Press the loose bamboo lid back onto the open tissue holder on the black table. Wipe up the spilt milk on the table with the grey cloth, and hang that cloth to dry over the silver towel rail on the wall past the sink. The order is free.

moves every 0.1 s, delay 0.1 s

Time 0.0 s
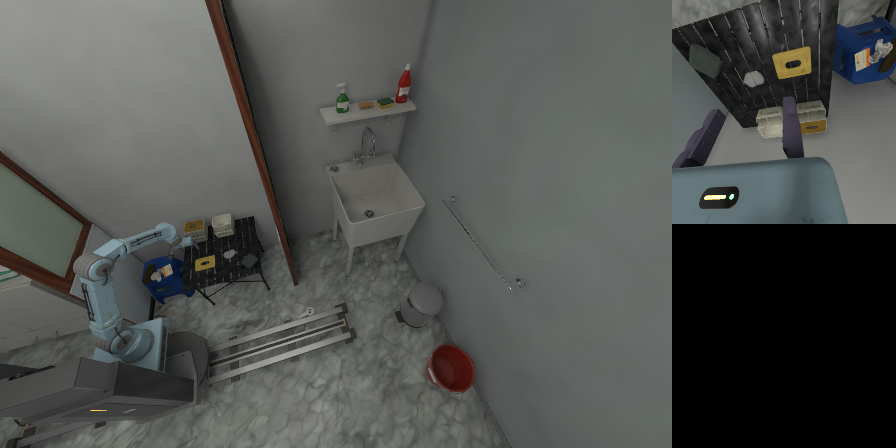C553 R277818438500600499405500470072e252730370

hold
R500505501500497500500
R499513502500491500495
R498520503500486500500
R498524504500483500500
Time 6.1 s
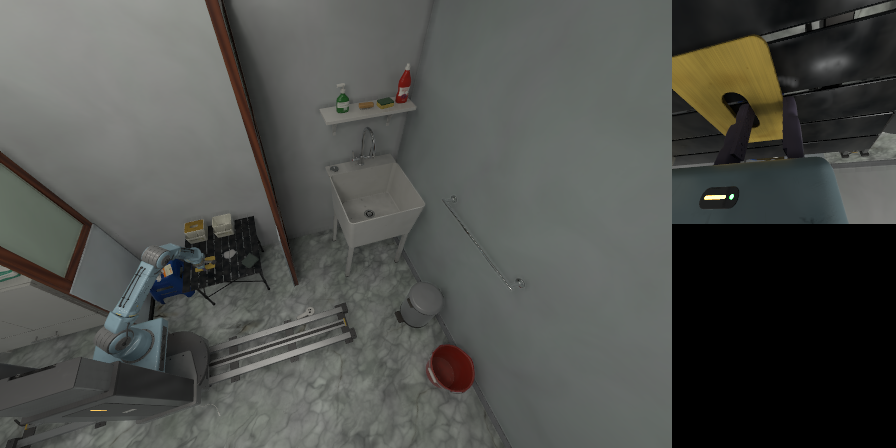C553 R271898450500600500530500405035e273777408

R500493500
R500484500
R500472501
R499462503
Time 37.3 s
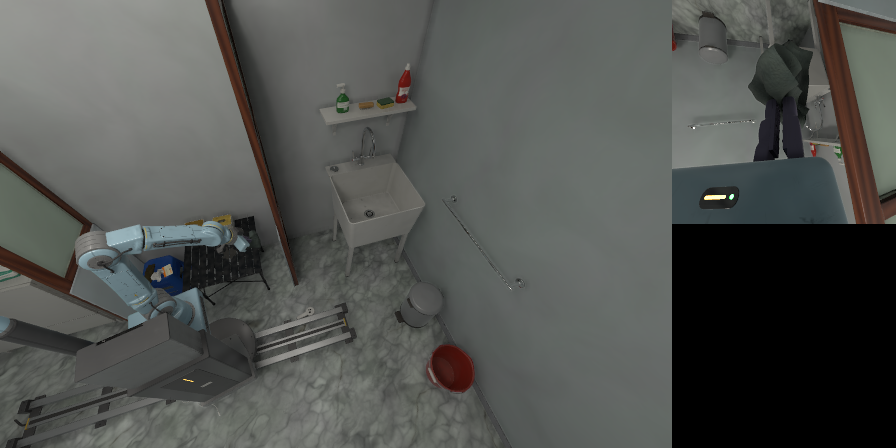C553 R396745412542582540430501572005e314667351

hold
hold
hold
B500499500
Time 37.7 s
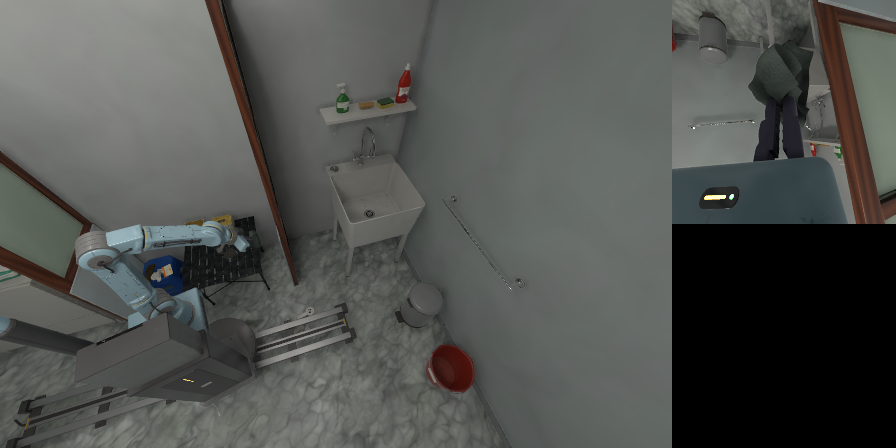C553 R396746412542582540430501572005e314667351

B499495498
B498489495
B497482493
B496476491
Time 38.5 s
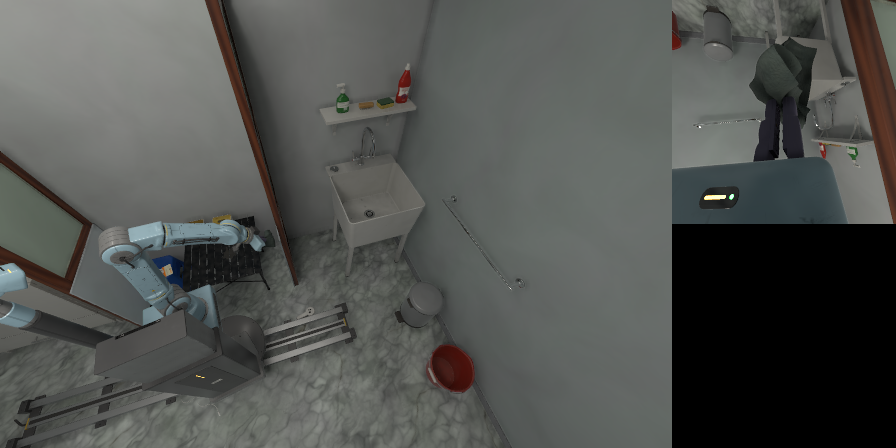C553 R418745413544582538434501575005e334667357

B493449480
B493444478
B495440476
B496438476
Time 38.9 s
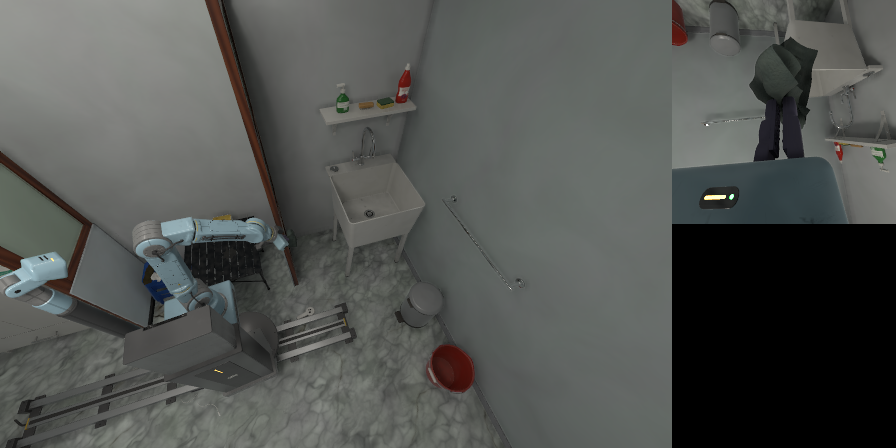C553 R443745414546582535438501579005e352667361

R500500500 B496435475
B497431473
B498431473
B500429473
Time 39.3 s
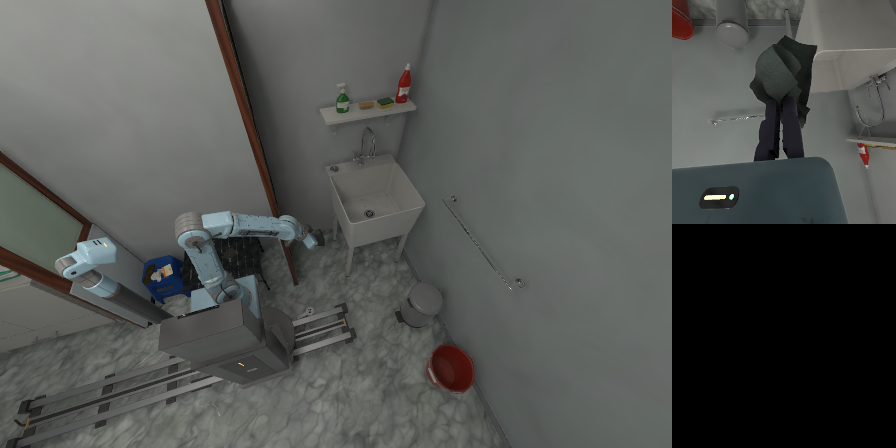C553 R475746415548582531445501583005e380667370

B502429473
B502430473
B504431473
B506432473
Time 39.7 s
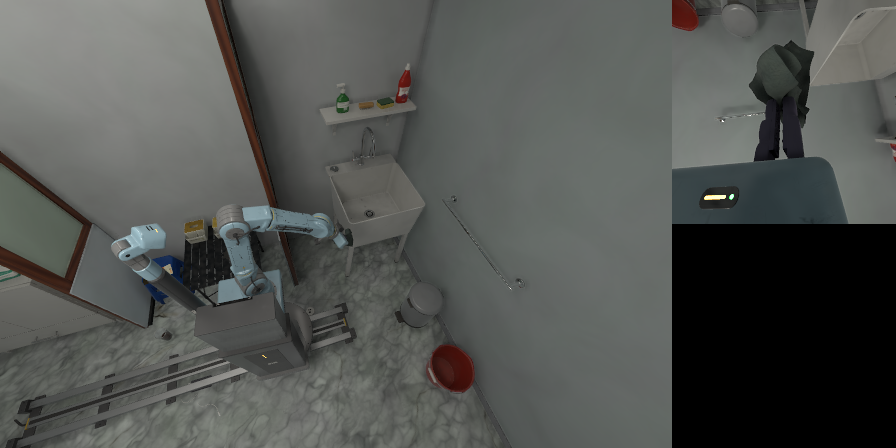C553 R510745415551582527452501588005e411667378

B506435475
B507438476
B509441477
B509445478
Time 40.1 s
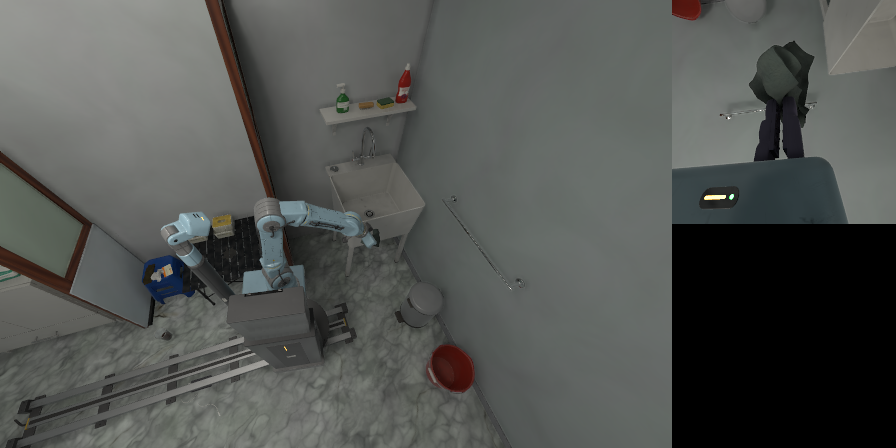C553 R544746416553582523459501591004e447667387

B509449479
B509454481
B508460484
B508465486
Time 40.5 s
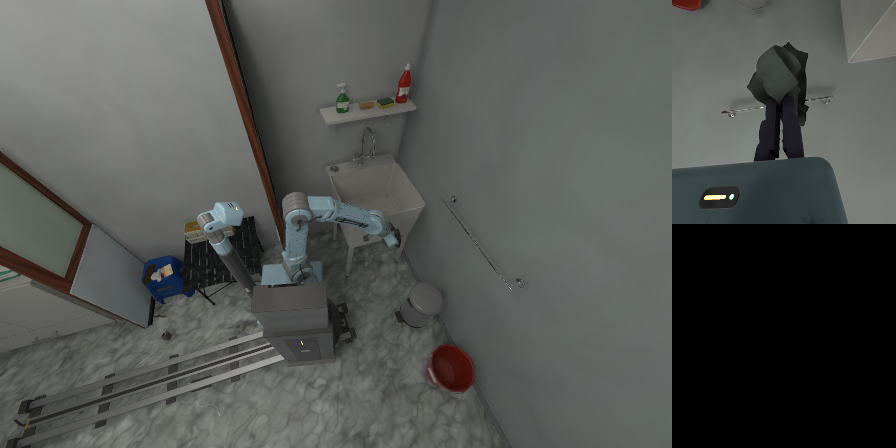C553 R564746416554582520464501593004e463667392

B507471488
B506476491
B505482493
B503489495
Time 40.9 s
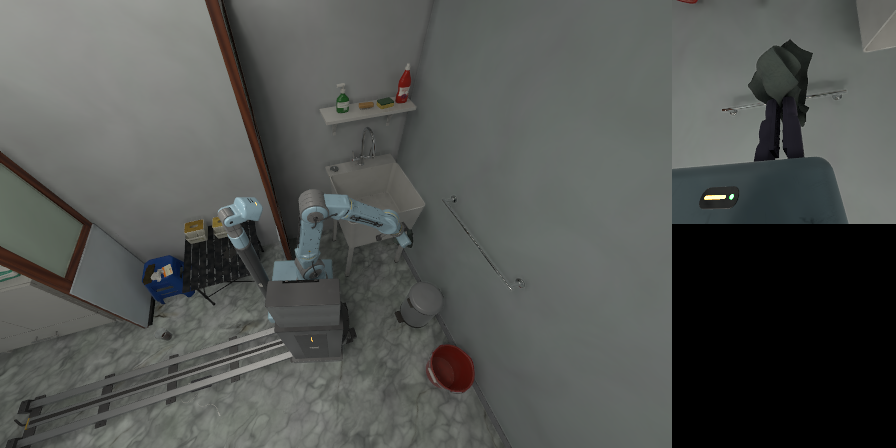C553 R579746416554582518468501595004e479667396

hold
hold
hold
hold
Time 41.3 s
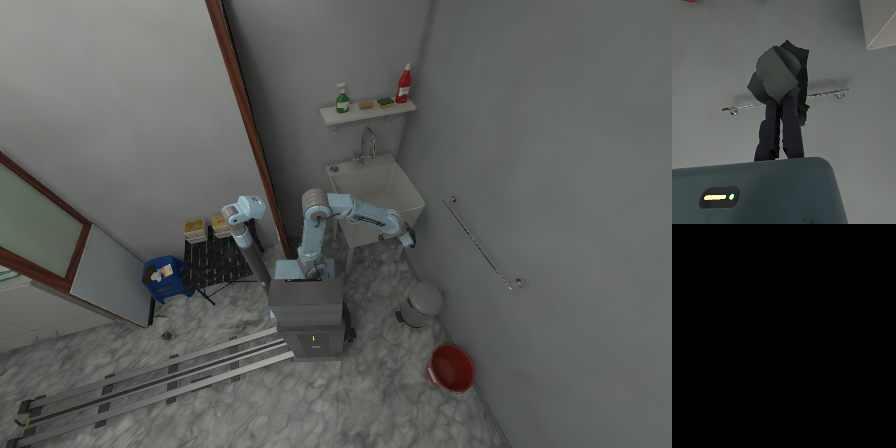C553 R579745416555582518468501595004e480667396

hold
hold
hold
hold
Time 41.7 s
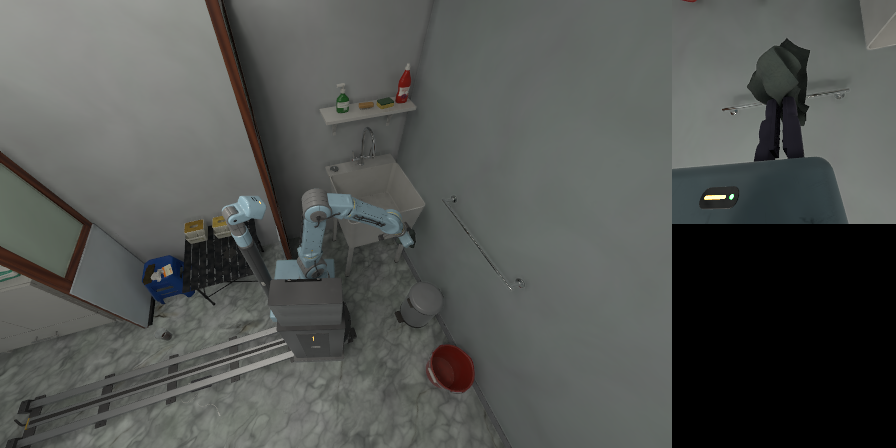C553 R580746416555582518468501595004e480667396

hold
hold
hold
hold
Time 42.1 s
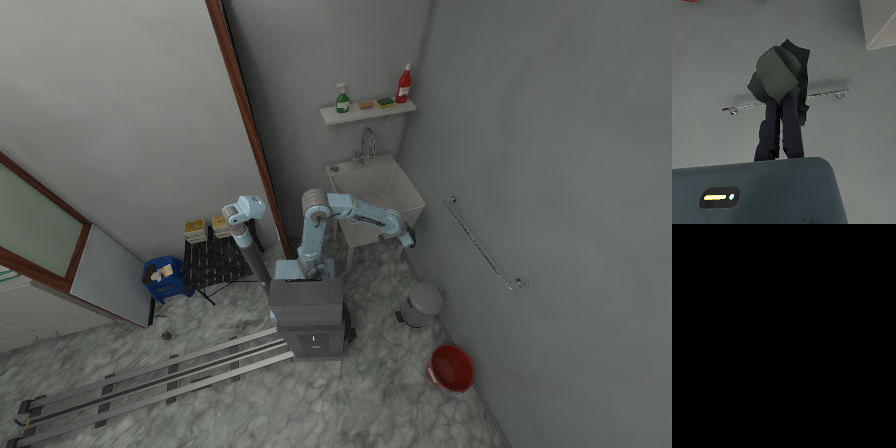C553 R580746416555582518468501595004e480667396

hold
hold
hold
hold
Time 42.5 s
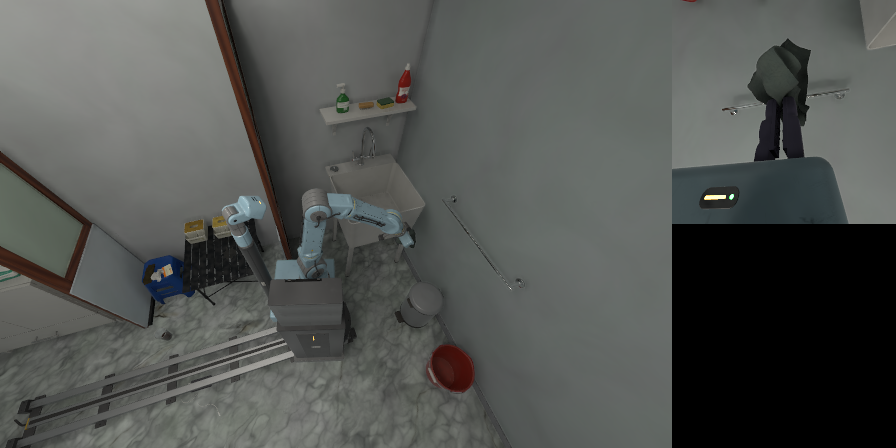C553 R580746416555582518468501595004e480667396

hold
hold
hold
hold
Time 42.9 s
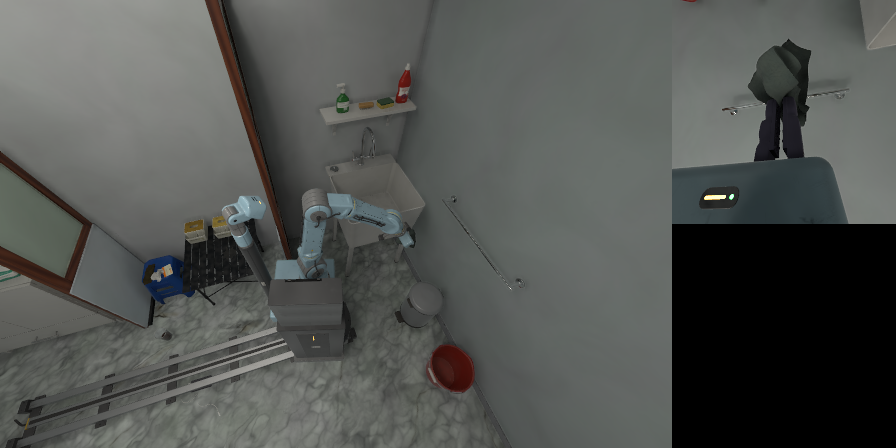C553 R580746416555582518468501595004e480667396

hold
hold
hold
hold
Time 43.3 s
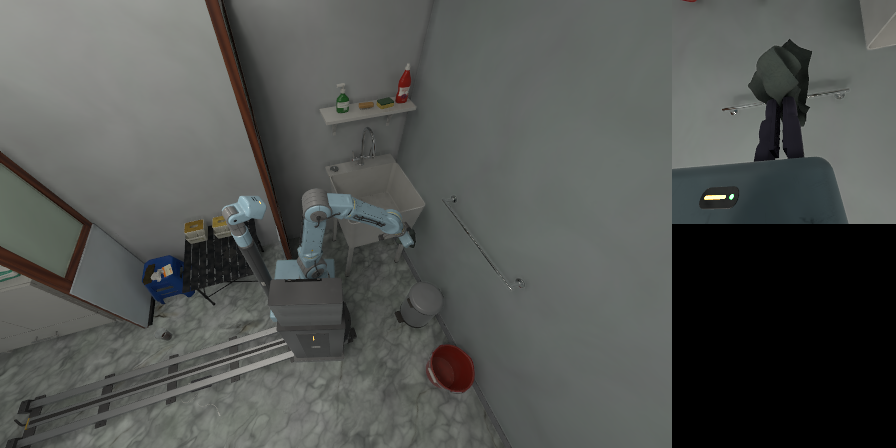C553 R580746416555582518468501595004e480667396

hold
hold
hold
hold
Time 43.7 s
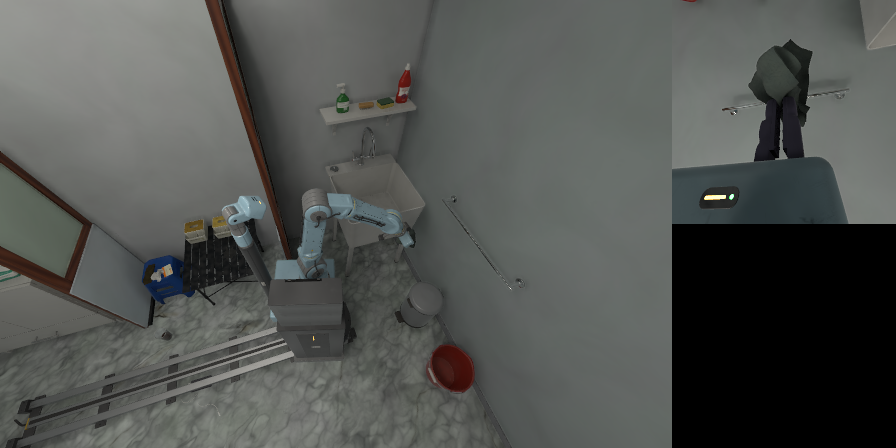C553 R580746416555582518468501595004e480667396

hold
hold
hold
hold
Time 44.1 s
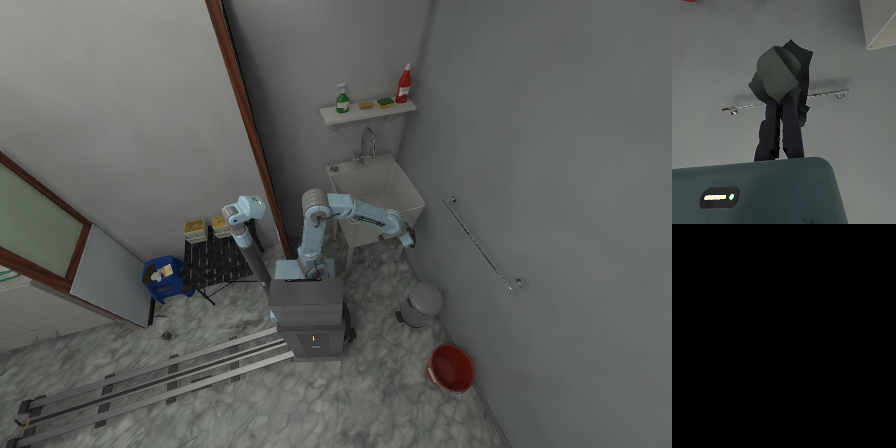C553 R580746416555582518468501595004e480667396

R507499505500500499500
R515497512501500498500
R525495521501501496500
R533493527502501495500
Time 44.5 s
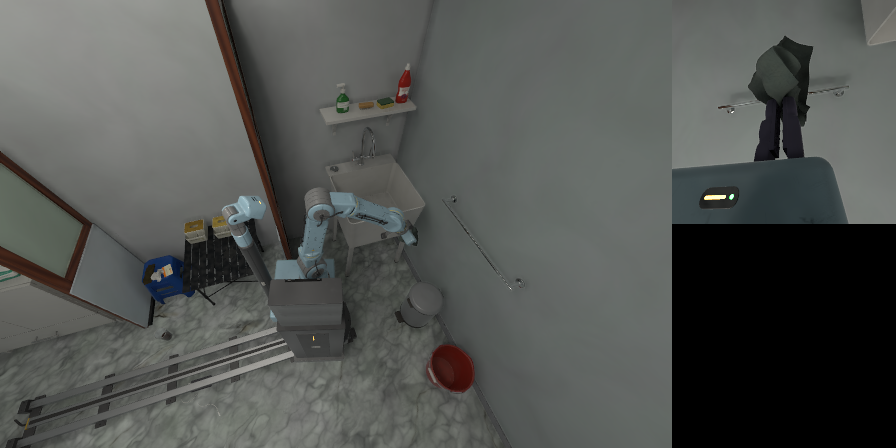C553 R584745419556581519468501595004e482667398

R539493533502501494500
R541492534502501494500
R541491534503501494500
R541492533503501494500
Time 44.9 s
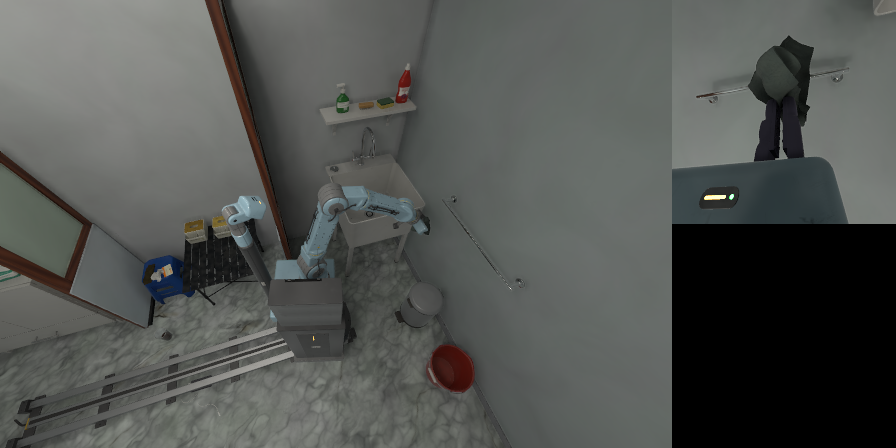C553 R603741435564574520469501595004e497671409

R541492533502501493500
R542492533502501494500
R544493531502501494500
R544495529502500495500
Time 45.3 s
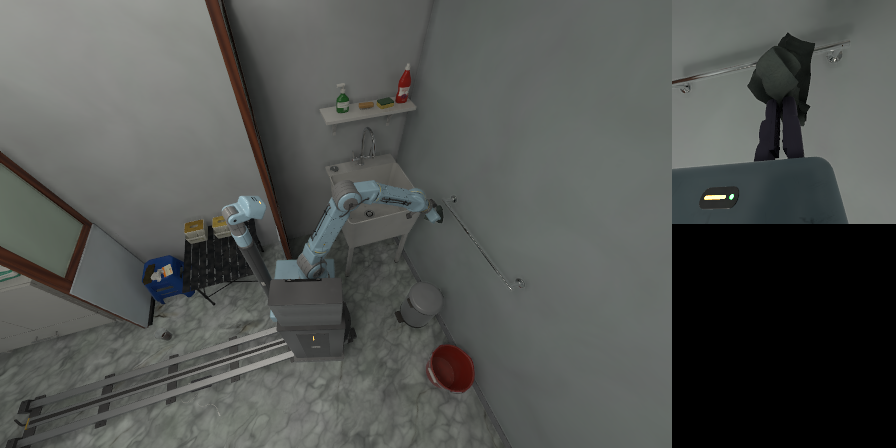C553 R622737449570568521470501595004e511679419

R542497525502500496500
R542499521
R542500517501501498500
R542501515
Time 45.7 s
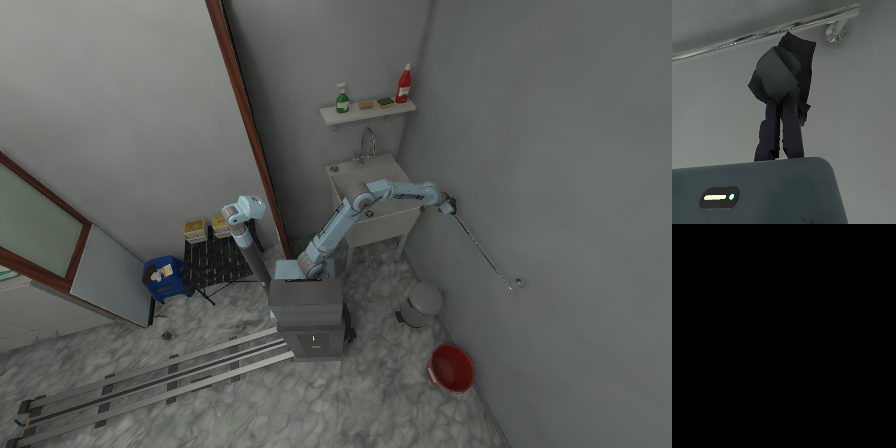C553 R640737459573565522470500595004e526691427

R540503514
R539504512
R534505510
R529506508
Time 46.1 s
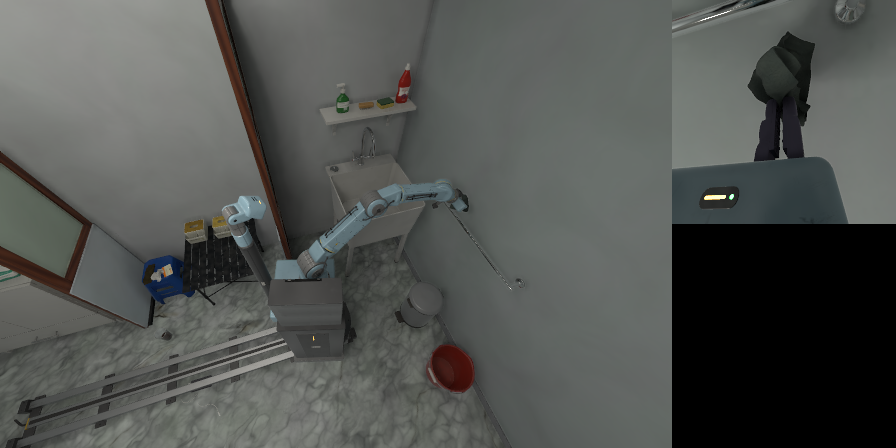C553 R657739464573565522471500596004e541708431

R524509507
R516518504
R507526502
R500527501
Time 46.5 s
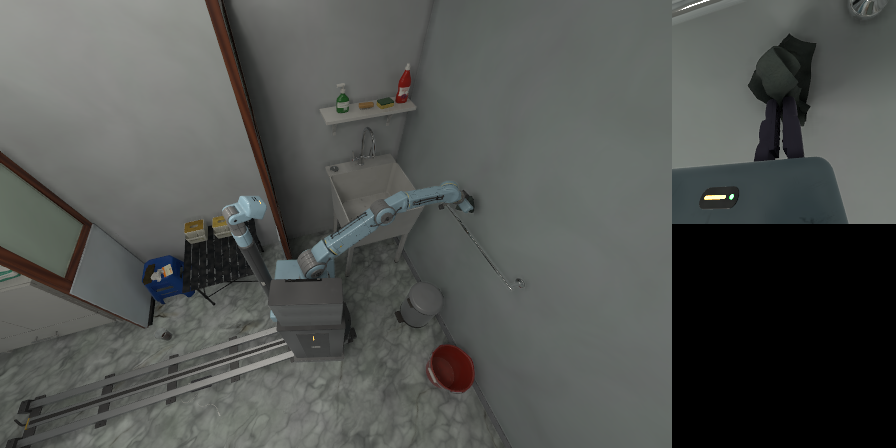C553 R664746466573564522470500596004e549719432

R497528499
R495524498
R494520498
R493517499
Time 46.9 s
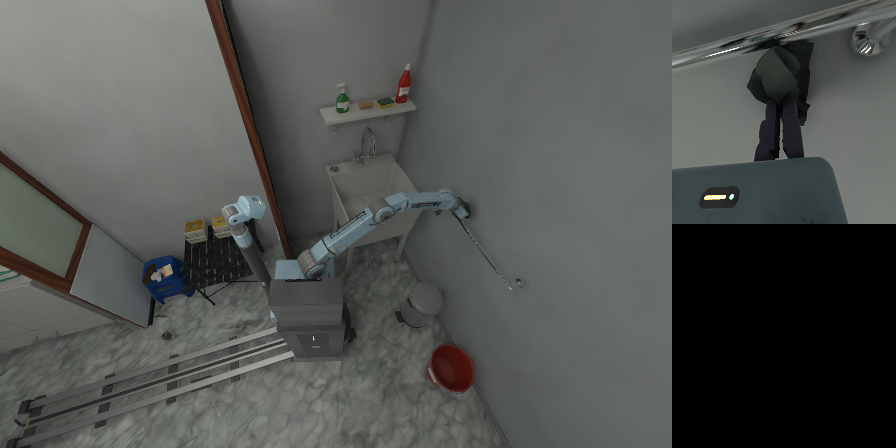C553 R663757465573564522471500596004e547716432

R494514499
R496508499
hold
hold
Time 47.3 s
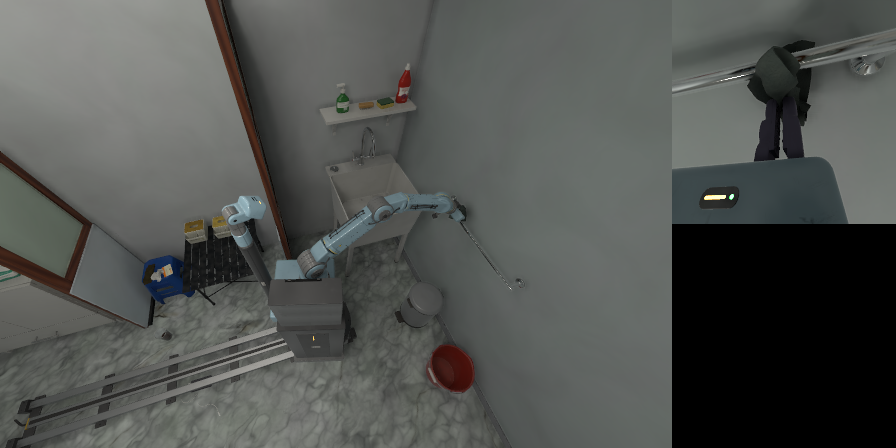C553 R661761465573564523470500596004e546715432

hold
hold
hold
hold
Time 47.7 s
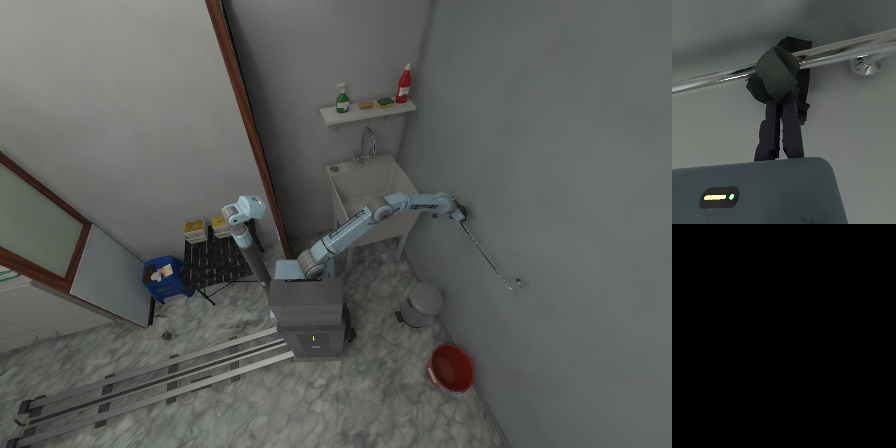C553 R661761465573564522470500596004e546715432

hold
hold
hold
hold
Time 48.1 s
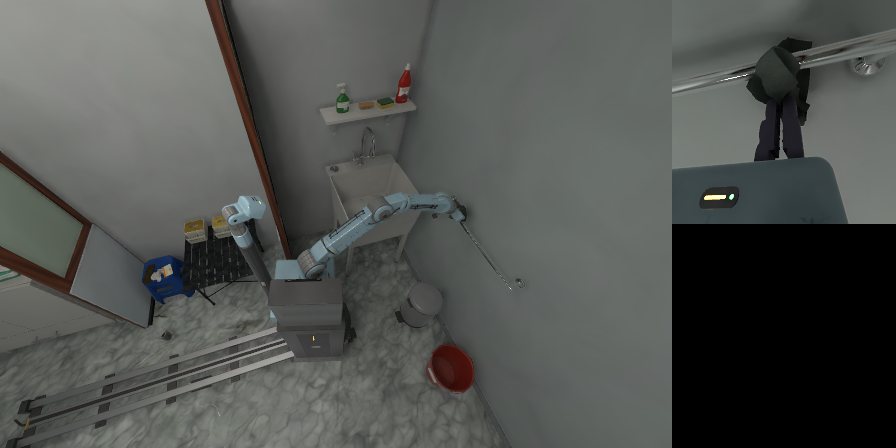C553 R661761465573564522470500596004e546715432

R496503498
R491507497
R488510496
R488512497
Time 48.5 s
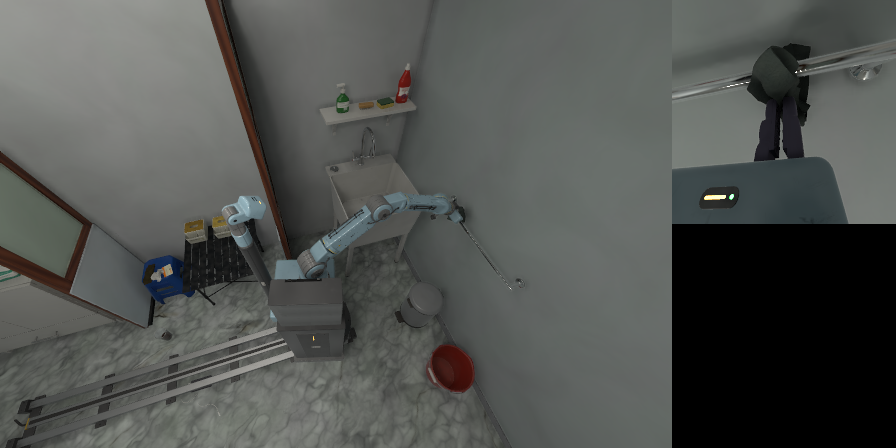C553 R658763464573564522470500596004e544712432

R488513496
R490514497
R493515498
R496517498
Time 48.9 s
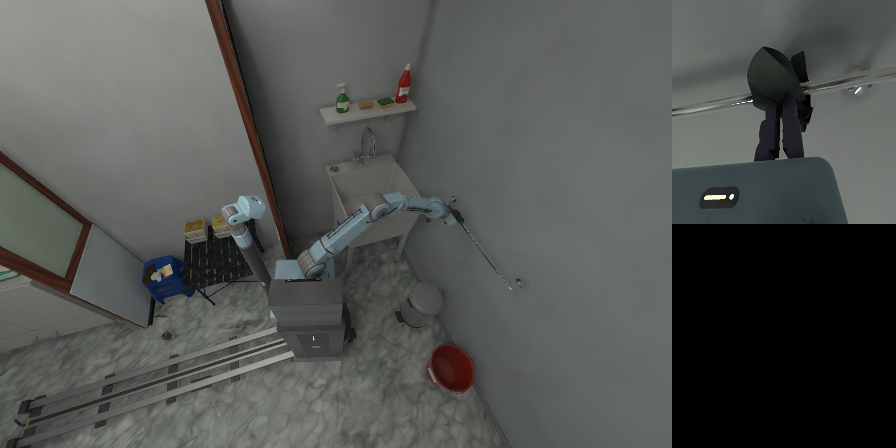C553 R653769463573564523470500596004e542709431

R498515499
R499513500
R500507500
hold
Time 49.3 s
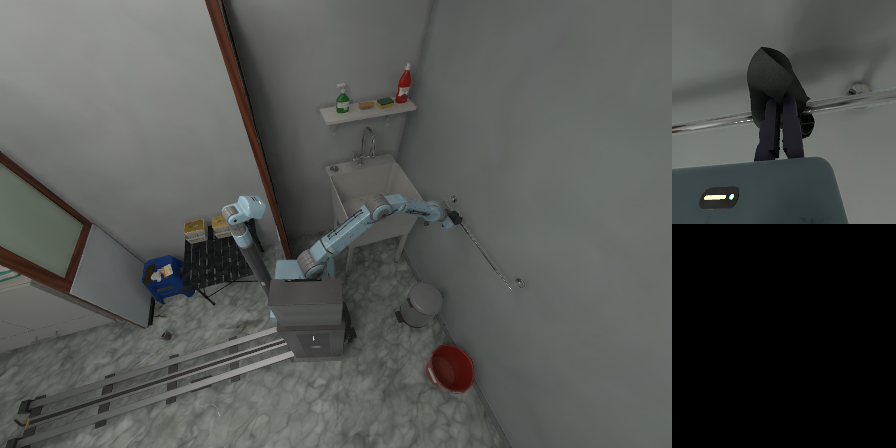C553 R653774463573564523470500595004e543710431

hold
R500500500
hold
R500500500501501500510
